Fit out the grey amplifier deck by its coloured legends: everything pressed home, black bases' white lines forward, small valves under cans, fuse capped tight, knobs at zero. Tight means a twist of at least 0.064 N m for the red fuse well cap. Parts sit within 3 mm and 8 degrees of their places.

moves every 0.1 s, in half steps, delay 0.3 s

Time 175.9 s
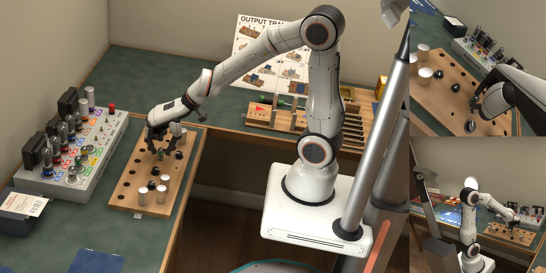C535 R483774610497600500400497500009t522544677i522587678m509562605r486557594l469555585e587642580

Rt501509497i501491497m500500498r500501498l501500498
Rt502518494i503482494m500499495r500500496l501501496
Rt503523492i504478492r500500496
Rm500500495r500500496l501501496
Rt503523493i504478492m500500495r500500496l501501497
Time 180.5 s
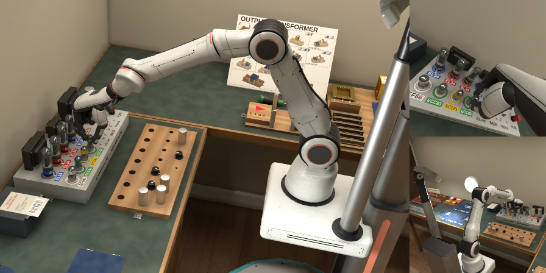C535 R426762605497600501406497534005t524548676i524584678m509564589r485561579l469560572e554656581

R504512500t503527491i504473489l500500501
R504524500t504540483i506460481m500499501
R504532500t505542482i507458479
R504536498500500498500t505542481i506457478l501500500
R506530501t504543481i508458479m500500499
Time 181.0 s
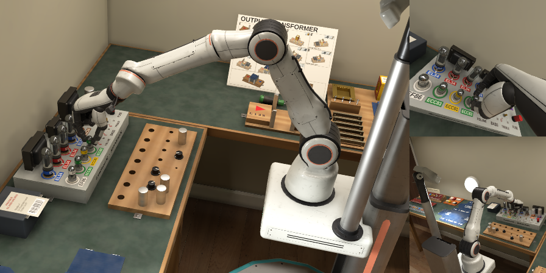C535 R426763605496600501406496534004t524548676i525584678m509564589r485561579l468560572e553656581

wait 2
R506526503t502523493i504478492
R506520503t501500500i500499500m500500501l500500501
R506514503t500499500i500501500l500500501
R506508503t500499500i500501500l501500500
R504492500t500498499i500500499l501500500
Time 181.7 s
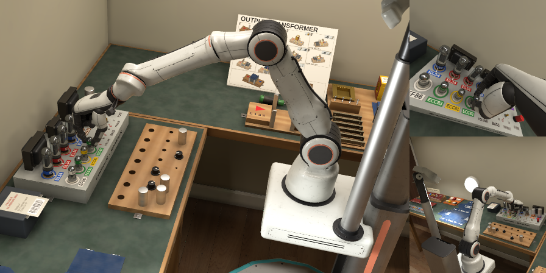C535 R425764604496600501406495534004t522548676i522583678m509564589r485561580l469560572e552656581

R502482500t500497500i500501500
R502486500t499492500i499508499m500500503r501497504l501497503
R502490500t499490501i499513500m500501506r500498504l500499505
R502480500i499510500m500499506r500498509l501498507
R504464498i500504500m499498510r500500506l501499504
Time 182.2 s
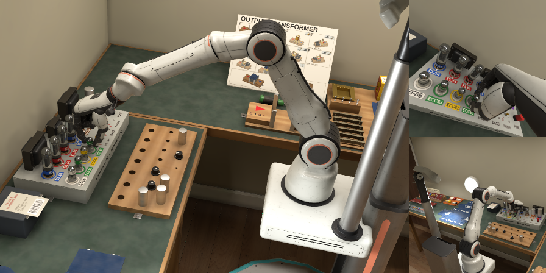C535 R426765605497600501406497534009t523545676i522587678m509564590r485561580l468560573e553656581

R514454488t500498500r500500503l501500504
R527456473i500499500m499501505r500500503l501500502
R548476453500502500500m500500503l500500502
R564500435500504500500m500500503r500500503l500499502
R569510428500504498500r500500502
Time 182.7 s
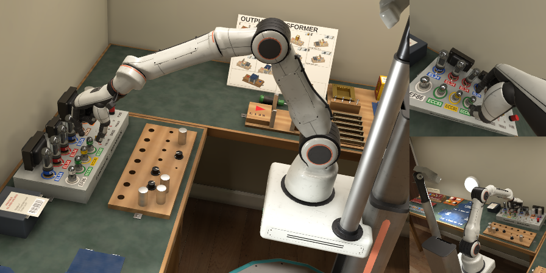C535 R427758604497600501406497534024t522536677i522599678m509561602r486559589l469557580e556654580

R569510428500504498500r500499502l501499501
R569510430l501499501
R571512428498504498500r500499501l501499501
R571512428
R569510430498502498500
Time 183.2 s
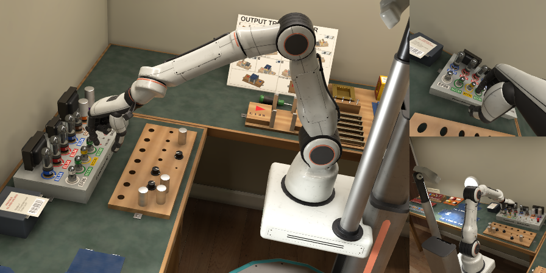C535 R443756587496600502407496537024t522535677i522599678m509562605r486558592l469556583e571646574

R571510428498504498500
R569512430
R564512435500502498500
R555512446500502498500
R537516464498502496500
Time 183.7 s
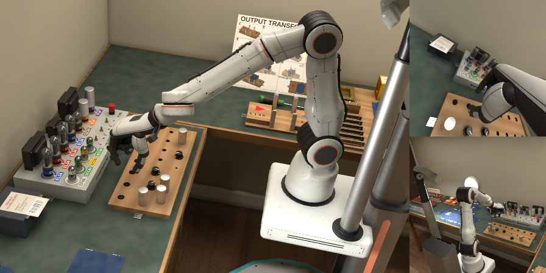C535 R462759567496600501409495540024t522535677i522599678m509562605r486557593l470555584e585642570

R518520482
R509514493
R504506498
hold
hold
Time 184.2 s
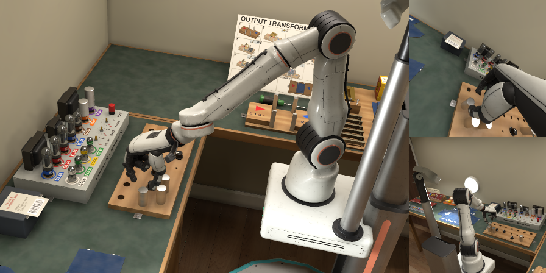C535 R474763554497600502409496542024t522535677i522599678m509562605r486557593l470555584e590641568

hold
hold
R500514502
R500530502
R500534502
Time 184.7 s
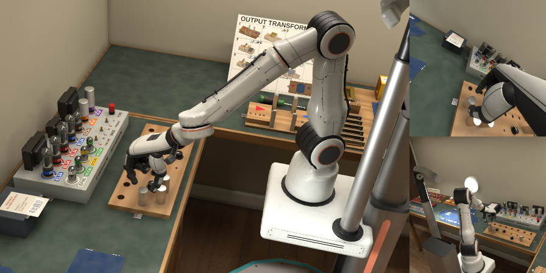C535 R474764554497600501409497542024t522535677i522599678m509562605r486557593l470555584e590641568

R502528502
R502514500
R502502500
hold
hold
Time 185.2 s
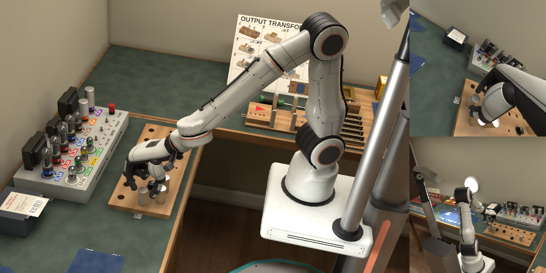C535 R474771554498600501409497542024t522535677i522599678m509562605r486557593l470555584e585642567

Rt500503500i500498500
Rt500505500i500496500
Ri500495500
Rt500504500i500495500
Rt500504500i500495500
Ri500495500
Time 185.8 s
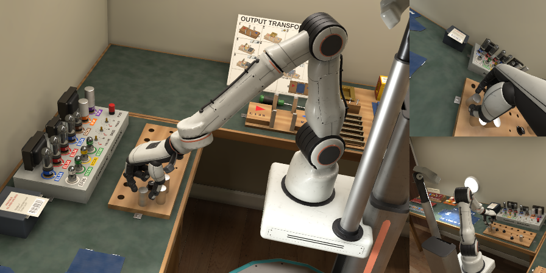C535 R474771554497600501409497542019t522538677i522596678m509562605r486557593l470555584e585642567

Rt500504500i500495500
Rt499504500i499498500
Rt500504499i500495499
R502500502t501512497i502486496m500500496r500501497l501501497
Rt502519494i503478493r500500496l501501496
Rt502521493i503478492m500500495r500500496
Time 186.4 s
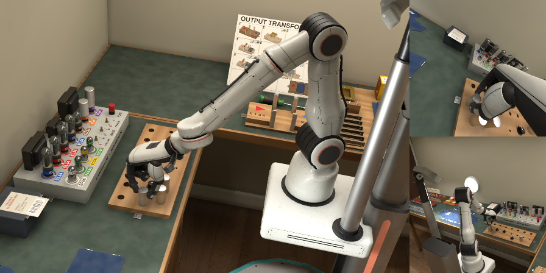C535 R474771554497600501409497542012t521543677i522591679m509562605r486557593l470555584e585642567

R500496502t502523493i504477493m500500495r500500496l501501496
R494482503i504478493r500500496
R481466506500498500500m500500496r500501496l501501497
R454458511500496500500m500500496r500501496l500501497
R428460515500492500500
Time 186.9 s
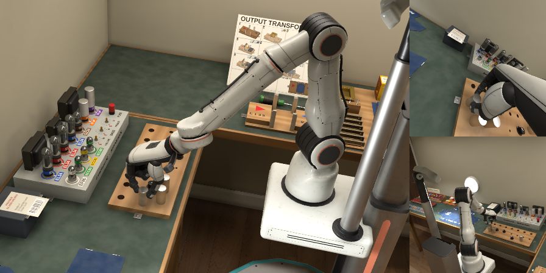C535 R473771554497600501409497542010t522544676i522588678m509562598r486557588l470557579e585642567

R411460521500492500500m500500496r499501496l500501497
R409458523500492502500
R407456521500492502500m500501496r500501497l500501498
R405454523500492502500
R405454523500490502500m500501498r500502498l500501499
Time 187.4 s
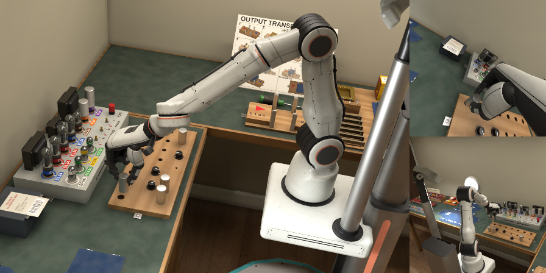C535 R456760558498600501407498537010t522544676i523588678m509562592r486559582l469558574e579644567

R405454523500490502500
R411458521500492504500
R425466519500494504500
R450486514500496504500
R473506507
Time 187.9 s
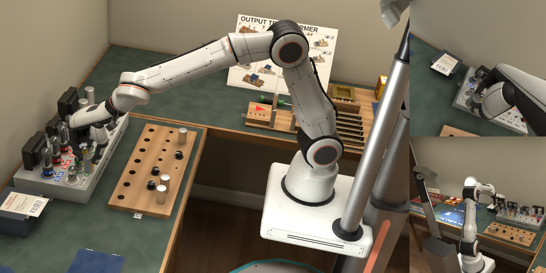C535 R429748564499600501404498528011t522544676i523588678m509564589r486560579l469560572e563650568

R492510503
R500504502500500502500
hold
hold
R502510502500500502500
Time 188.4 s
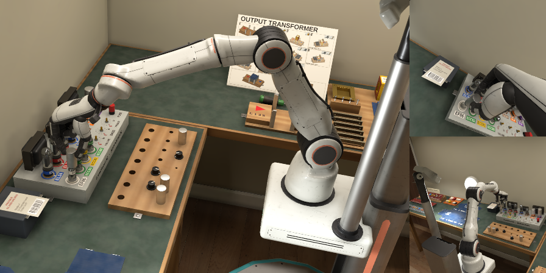C535 R419747566497600500403497526011t522544676i523588678m509564589r486561579l469560572e554655569

R500524502
R500538502498500502500
R500542500
R504534500
R504522500
R502514502
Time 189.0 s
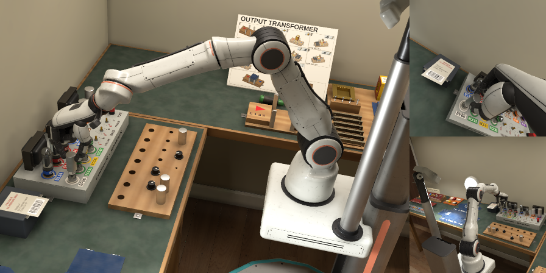C535 R419752566496600500403497526011t522544676i523588678m509564589r486561579l469560572e553656569

R502514502t503523493
R502508502
hold
R504498500
hold
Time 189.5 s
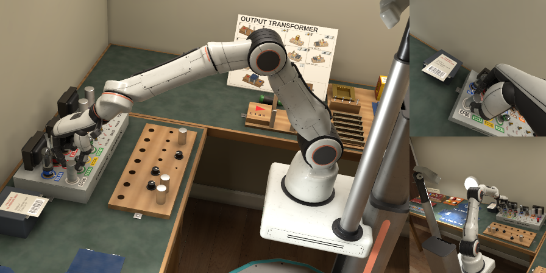C535 R419759566496600500403496526011t522544676i523588678m509564589r486561579l469560572e551657569

Rt502517495i502483495
Rt501506499i501494499
Rt500499500i500501500
Rt500499500i500501500
Rt500498500i500501500
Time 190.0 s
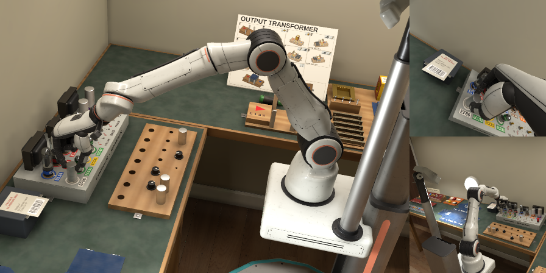C535 R419760566496600500403496526011t522544676i523588678m509564589r486561579l469560572e550657569

Rt500498500i500502500
Rt500495500i500505500m500499502r500499502l500499502
Rt499493500i499507500m500500503r500496504l500500504
Rm500497510r500498508l500498505
Rt500498500m500499512r500499506l501497508
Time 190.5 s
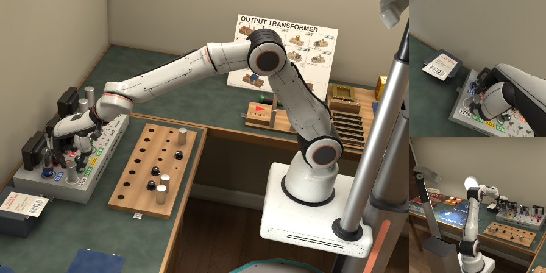C535 R419760566496600500403496526015t522541677i523591679m509564589r486561579l469560572e550657569

Ri500500499r500500504
Rm500502505r500500503l501500502
R502494502m500500503r500500503l501500502
R502482502r500500503
R506468501m499500502r500500503
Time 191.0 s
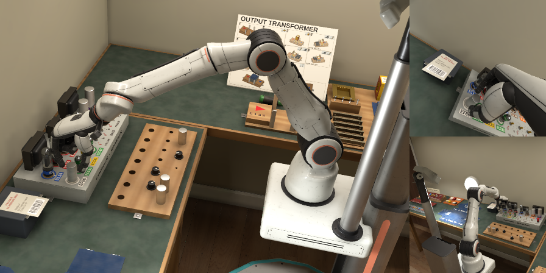C535 R419760566496600500403496526024t521535677i522598678m509562602r486557588l469556582e550657569

R519464496r500500503l500499502
R533470492
R539490491i499500500
R535508492
R521524496
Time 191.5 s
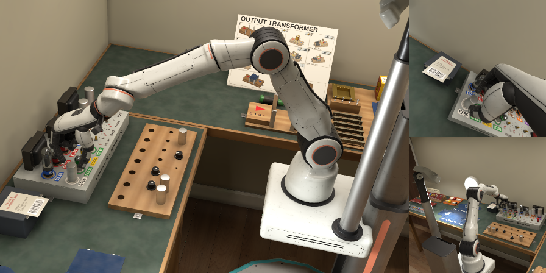C535 R420755565496600499403496526024t521535677i522598678m509562605r486557593l470556584e553655569

R506530499
R504534500
R508542501
R510542501
Ri500503502
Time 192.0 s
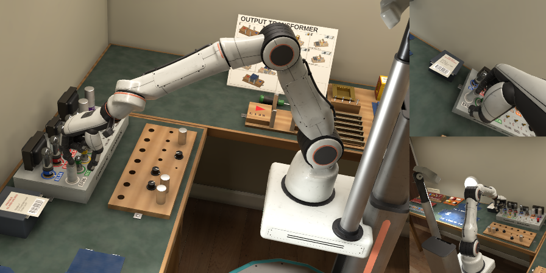C535 R426756564494600499404495526023t521535677i522597677m508562605r486557594l469555585e558652568

R508540499i500504502
Rl501500500
Ri501505503
R508530499
R508520499i500506503
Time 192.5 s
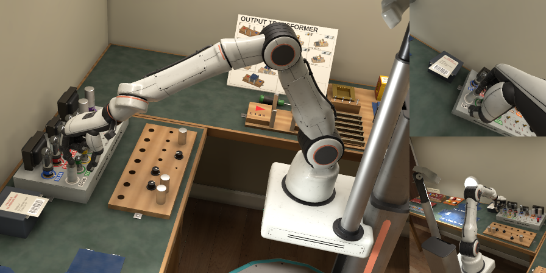C535 R426756564491600500404492526022t521535677i521595677m509562605r486557594l469555585e558652568

R504508498i500506502
R506494499
R516486498
R533482496500502496500i499503500
R561492495500506498500i500498498
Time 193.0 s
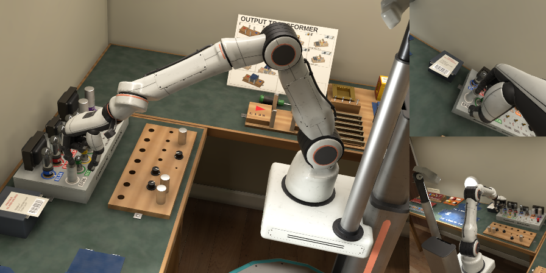C535 R427756564493600500404494526024t521535677i522598679m508562605r486557594l470555585e559652568

R583504494500506498500i500497498
R600512492500508498500i499497499
R604514490500508498500
R608514491500508498500
R608514491500510498500
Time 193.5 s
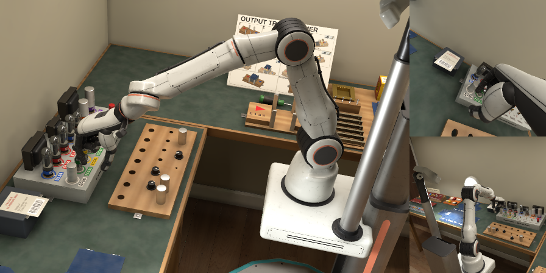C535 R439754562496600500404496529024t521535677i522599678m508562606r486557594l470555585e568647568

R608516489500510498500
R606516491500508496500
R598514492500508496500
R583514494500506496500
R559520495500504496500
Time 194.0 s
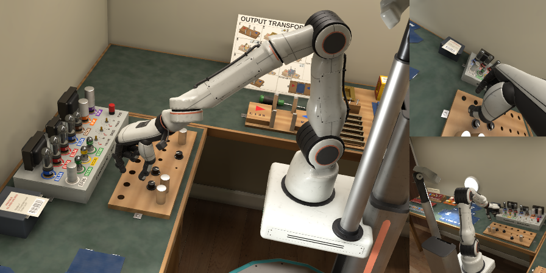C535 R468758559495600500407495537024t521535677i522599678m508562605r486557594l470555585e590641569

R532522498
R512514499
R504506500
Ri500499500
hold
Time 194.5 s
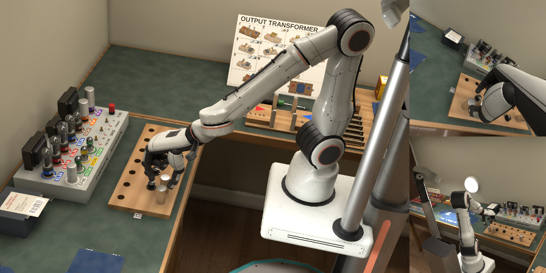C535 R487763558496600501409496542024t521535677i522598678m508562605r486557594l470555585e603640572

hold
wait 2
R500498502
hold
R500500502
hold
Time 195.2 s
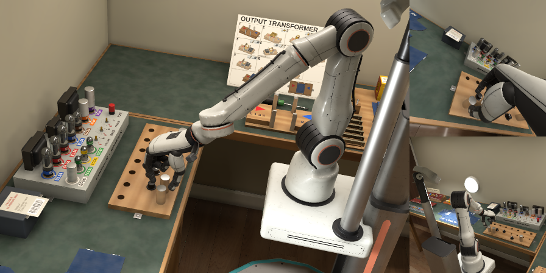C535 R487764557497600501409497542024t521535677i522598678m508562605r486557594l470555585e602640572

hold
R502514502
R502530504
R502534504
R500528500
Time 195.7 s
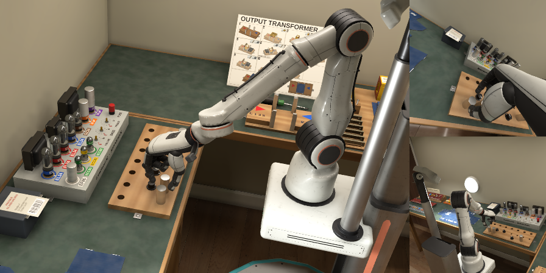C535 R487764558497600501409497542024t521535677i522598678m508562605r486557594l470555585e601640572

R500516500
hold
hold
hold
Rt500505500i500494500
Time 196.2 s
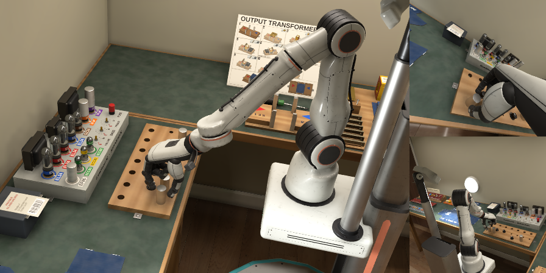C535 R487771558497600501409497542024t521535677i522598678m508562605r486557594l470555585e596641570

hold
Rt500505500i501493500
Rt500505500i501493500
Rt500505500i501493500m499500500
Rt500501500i500496500
Rt500508498i500491497m500500498r500500499l500500499
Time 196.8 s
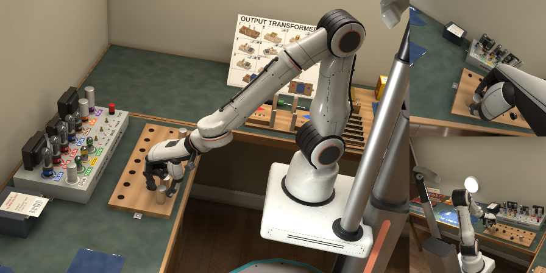C535 R487771558497600501409497542016t522540677i522592679m508562605r486557594l470555585e597641570

Rt501516495i501483494m501500495r500500496l500500496
Rt502523493i503478492l501500496
Rt502523493m501500495r500500496l501501496
R498490504t502524493i504478493m500500496r500500496l501501496
R489474505m500500496r500500496
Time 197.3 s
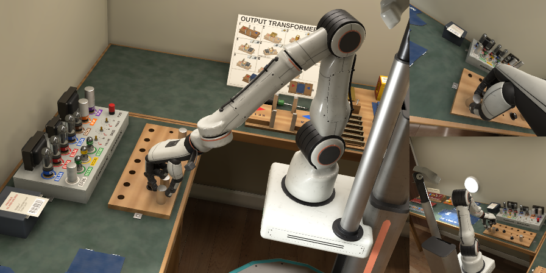C535 R487771558497600501409497542011t521542677i522587678m508562603r486557592l470555583e597641570

R468464512i503478492m500500496r499501496l500501497
R439466521500498500500m500500496r499501496l500501497
R418468528m500500496r500501496l500501497
R406464531500496500500t502523493m500500496r500501496l500501497
R404462531m500501496
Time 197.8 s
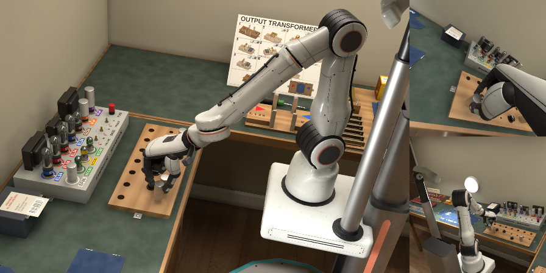C535 R483766559497600501409496542011t521543677i523587678m509562596r486557585l470557577e597641570

R403462533500496502500r499502498l500501498
R405462533
R403462533500496504500
R406462531m500501499r500502499
R403462533502496504500
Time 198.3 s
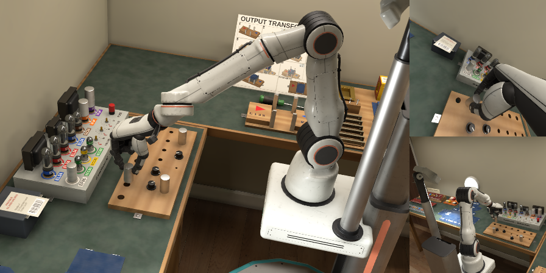C535 R458757567498600501408498538011t521543677i523587678m509563590r486559580l469559573e582643569

R410464531
R416466528500498502500
R435478522500498502500
R464502514502498504500
R483512506
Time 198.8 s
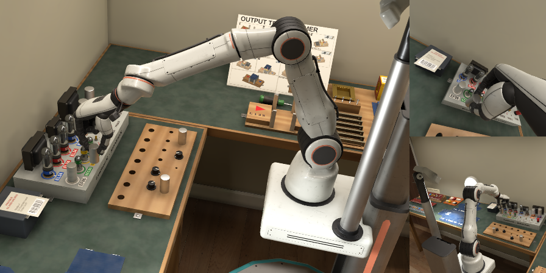C535 R432748575498600501406498535012t521543677i523587678m509564589r486561579l469559572e564649571

hold
hold
hold
hold
hold
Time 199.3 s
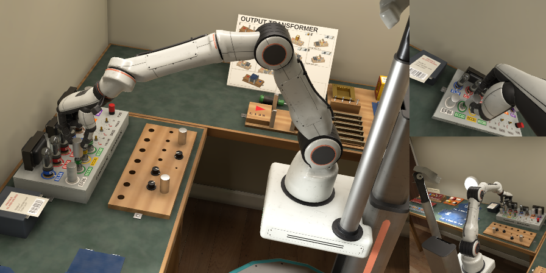C535 R421747579497600501406497534012t521543677i523587678m509564589r486561579l469559572e555654572

R504498502
hold
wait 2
R502512500
R502526500
R502538500
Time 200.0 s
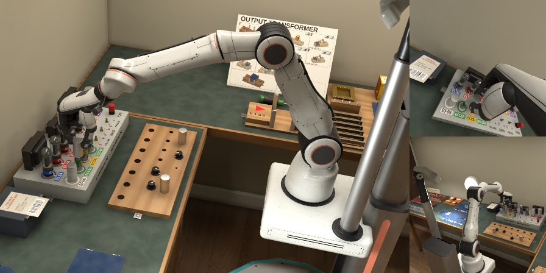C535 R421747579497600501406496534012t521543677i523587678m509564589r486561579l469559572e556654572

R502538502
R504532502
R502520500
R502514500
R502514500
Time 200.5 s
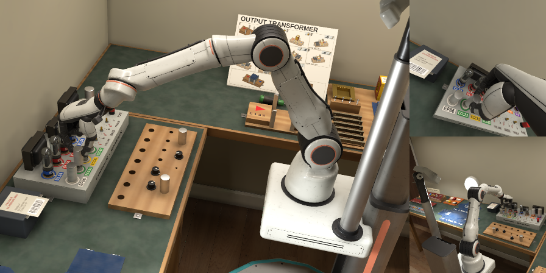C535 R421756579497600501406497534012t521543677i523587678m509564589r486561579l469559572e553655572

hold
Rt503524493
hold
hold
Rt502518495i502484495
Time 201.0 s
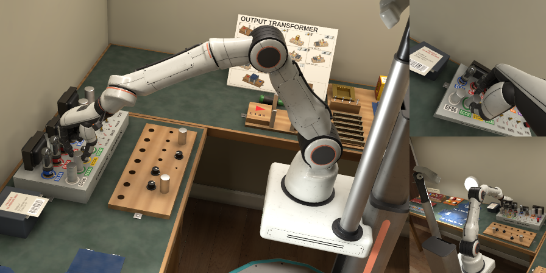C535 R421760579497600501406496534012t521543677i523587678m509564589r486561579l469559572e552656572

Rt501506499i501494499
Rt500499500i500501500
Rt500499500
Rt500498500i500501500
Rt500498500i500502500
Rt500495500i499506500m500499502r500499502l500499502
Rt500493499i499509499m500500503
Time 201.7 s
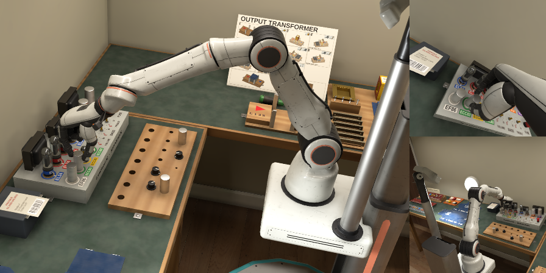C535 R421759579497600501406496534015t522541677i523589679m509564589r486561579l469559572e552656572

Rt500496500m500500507r500497508l501498507
Ri499503500m500498512r500498505l501499505
Rm500498511r500496506l502497505
R504484502m500498506r500497505l501498504
R506468501m499500503l501498504
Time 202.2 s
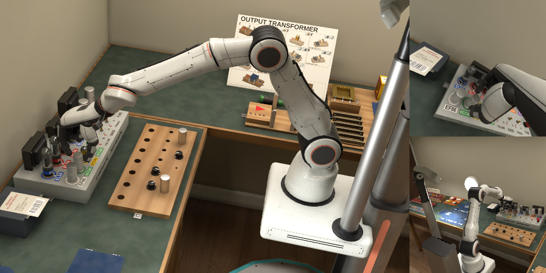C535 R421759579497600501406496534026t521534677i522598678m509564595r486558585l469557577e552656572

R519464494m499500502r500500503
R534476488r500501502l500501502
R538492486
R531510490m500501501r500501502l500501501
R519524494
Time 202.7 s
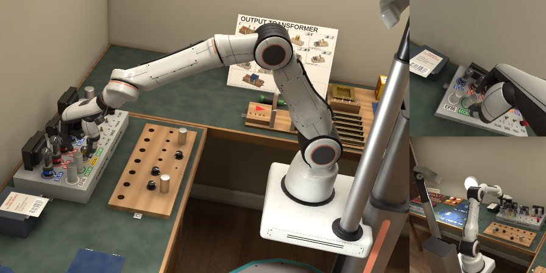C535 R424754578496600501406496534024t521534677i521599678m509561604r486555592l470554583e555654572

R506528499
R504536500
R508544501
R508544499
Ri500503501
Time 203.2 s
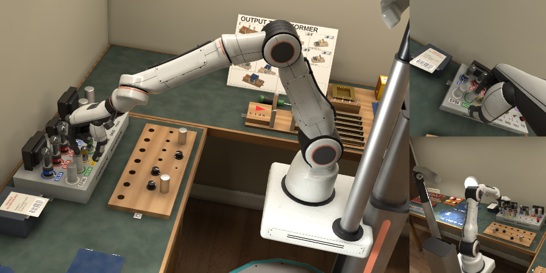C535 R428756576494600501406494534024t521534677i521597678m509562605r486557594l470555584e559652571

R508542499
Ri500504502
R508540499
R508530499i500505502
R508520499
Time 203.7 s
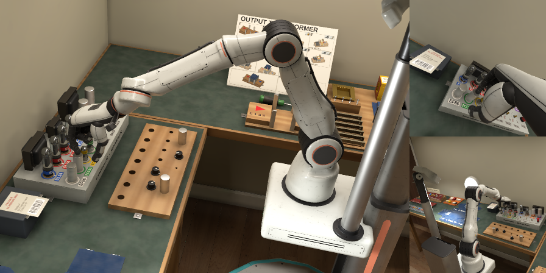C535 R428756576492600502406491534023t521534677i521596677m509562605r486557594l470555584e559652571

R506506499i500505502
R506492501
R513484510
R524480521i500500499
R546488538i500497499
